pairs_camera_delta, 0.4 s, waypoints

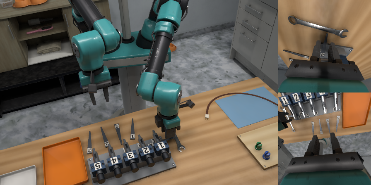R -134 19 900, 13 85 51, -95 26 -19, 34. L 111 150 1005, 7 75 66, 33 61 -72, 24. Camera 832, -7 -76 -65

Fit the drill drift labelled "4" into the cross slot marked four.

L: position x=+4 y=+31 z=+23
